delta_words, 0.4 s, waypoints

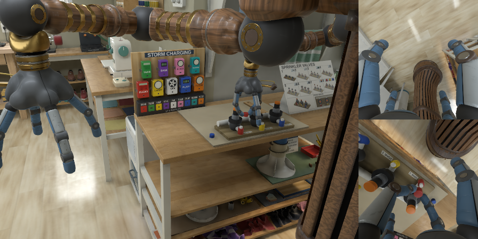R 319 500 1200, 0 100 0, -96 0 -27, 20, tips 0 -19 179, 116 0 177, 0 20 179, -122 0 175. L -292 312 550, 0 100 0, -65 0 76, 195, tips 0 110 179, 110 0 179, 0 -110 179, -110 0 179. Camera 639, 0 41 91, 100 0 0

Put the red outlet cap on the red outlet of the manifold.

R left 16 down 36 near 3 ccw 4 close 15t500508496i500500500m500489494r501500500 L left 1 down 1 away 1
